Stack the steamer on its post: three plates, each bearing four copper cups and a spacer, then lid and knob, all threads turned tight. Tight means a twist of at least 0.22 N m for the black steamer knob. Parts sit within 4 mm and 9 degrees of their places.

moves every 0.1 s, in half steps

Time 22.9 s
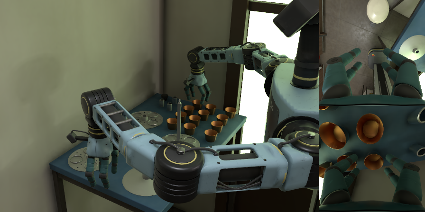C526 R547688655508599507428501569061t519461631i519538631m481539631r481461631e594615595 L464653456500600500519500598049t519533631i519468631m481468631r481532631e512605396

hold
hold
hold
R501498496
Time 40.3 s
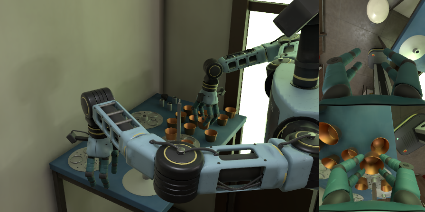C526 R545680583490599492560500420031t519476631i519524631m481524631r481476631e627605591 L464653456500600500519500598049t519533631i519468631m481468631r481532631e511605396

R403498393499522502500
R422508412499518502500
R444520435499514502500
R469530463
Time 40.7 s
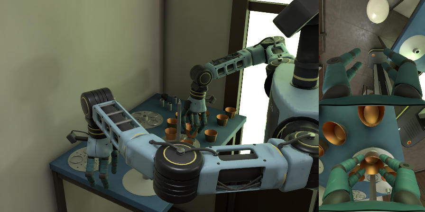C526 R533682570489599493552500414031t519476631i519524631m481524631r481476631e612609595 L464653456500600500519500598049t519533631i519468631m481468631r481532631e511605396

R487536481
R498528493
hold
Rt500505498i500490497m500491497r500509497
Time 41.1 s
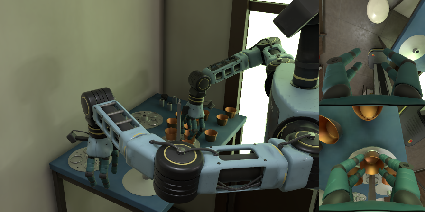C526 R532686568488599493551500414031t519476631i519524631m481524631r481476631e608610596 L464653456500600500519500598049t519533631i519468631m481468631r481532631e512605396

Rt500504499i500492498m500493498r500507498
hold
Rr500508498
Rt500503500i500494499m500495499r500506499
R501500498t500501500i500498500m500498500r500502500
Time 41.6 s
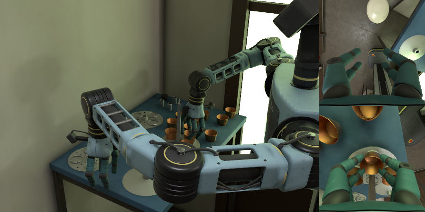C526 R532687568488599493551500414033t519475631i519524631m481524631r481475631e609610596 L464653456500600500519500598049t519533631i519468631m481468631r481532631e512605396

Rt500499500i500501500m500501500r500499500
Rt500497500i500503500m500503500r500497500
Rt500495500i500505500m500505500r500495500
R502486499t500493500i500507500m500508500r500493500
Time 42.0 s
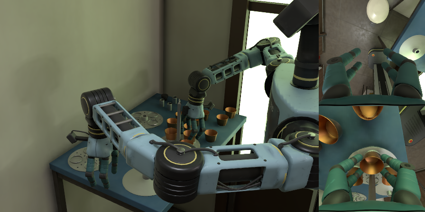C526 R532687568488599493551500414040t519471631i519528631m481528631r481472631e608610596 L464653456500600500519500598049t519533631i519468631m481468631r481532631e512605396

R504472501500502500500t500495500m500506500r500495500
R514454510500508500500
R527446527500518500500
R549456552500534500500
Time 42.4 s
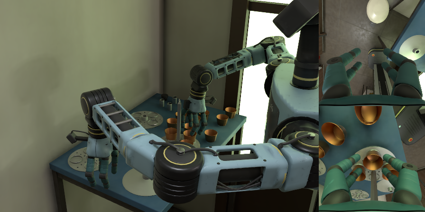C526 R534680571487599494546500411049t519468631i519532631m481532631r481468631e612609595 L464653456500600500519500598049t519533631i519468631m481468631r481532631e512605396

R570474578500548500500e586484478
R584494595500558500500t499500500
R590506603500564500500
R590516603501566498500
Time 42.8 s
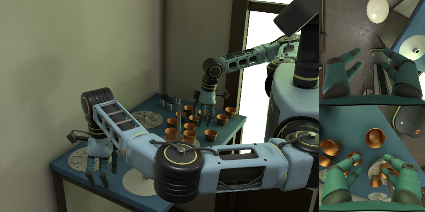C526 R546679586486599497517500401049t518468631i519532631m481532631r481468631e626606591 L464653456500600500519500598049t519533631i519468631m481468631r481532631e511605396

R590522603501566498500
R590526603501566498500
R591530601500566500500e552492468
R589532600500564500500e542496473
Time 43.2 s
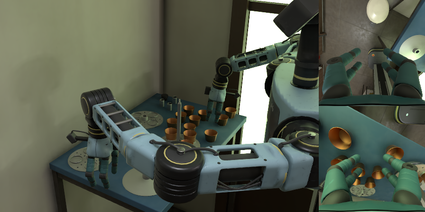C526 R559684602486599502481499402049t518468631i519532631m481532631r481468631e637603586 L464653456500600500519500598049t519533631i519468631m481468631r481532631e511605396

R587532598502562501500e534500477
R574528585502554499500
R561522569502544499500
R539514543502528499500
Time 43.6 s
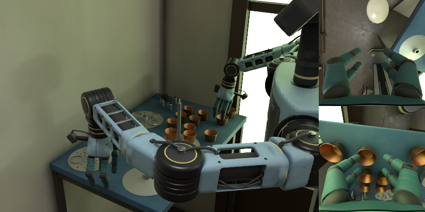C526 R570688616487599506454499411049t518468631i519532631m481532631r481468631e641603583 L464653456500600500519500598049t519533631i519468631m481468631r481532631e511605396

hold
hold
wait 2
R501498498500500500500
hold
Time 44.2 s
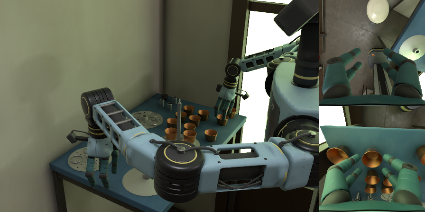C526 R572689618488599507451500413049t518468631i519532631m481532631r481468631e642603582 L464653456500600500519500598049t519533631i519468631m481468631r481532631e511605396

hold
R501512496
R503524497
R503534497
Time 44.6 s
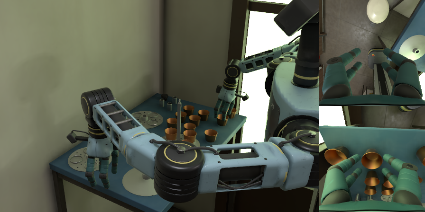C526 R572691618488599507451500413049t518468631i519532631m481532631r481468631e641603583 L464653456500600500519500598049t519533631i519468631m481468631r481532631e511605396

R503534497
R501524496
hold
hold
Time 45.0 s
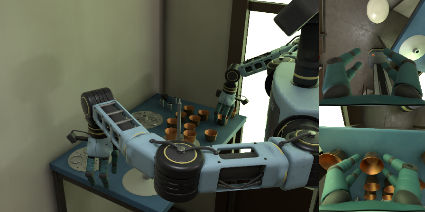C526 R572695618488599507451500413049t518468631i519532631m481532631r481468631e639603584 L464653456500600500519500598049t519533631i519468631m481468631r481532631e511605396

hold
hold
Rt500510500i500490500m500490500r500510500
Rt500503500i500495500m500495500r500505500
Rt500503500
